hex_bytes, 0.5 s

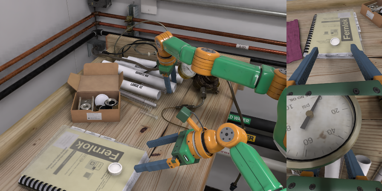R 111 642 1028, 17 96 23, -45 29 -84, 40. L 5 553 554, -80 53 29, 34 0 94, 80. Camera 1611, 0 56 83, 100 0 0

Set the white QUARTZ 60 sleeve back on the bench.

7F07C68487FF7F87FE53B8148007CF800800800016
